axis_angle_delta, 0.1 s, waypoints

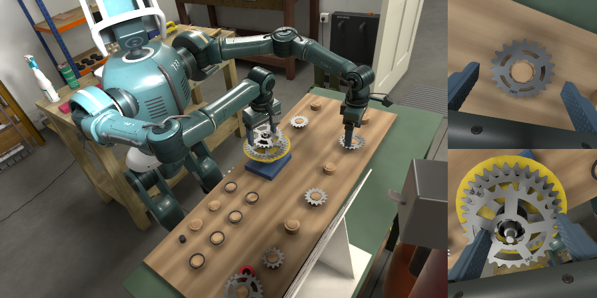R 396 105 150, -11 5 -99, -32 -95 -1, 78. L 598 335 69, 1 0 -100, 11 -99 0, 98. Base. Camera 868 -501 774, -56 51 -65, 76 62 -17

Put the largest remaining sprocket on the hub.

right position: 0.0 0.0 -0.2; rotation: 0.69 -0.57 0.44 0.1; gripper: 7.1
left position: 0.0 0.0 0.0; rotation: 0.44 -0.90 0.07 0.3
base: 0.0 0.0 0.0
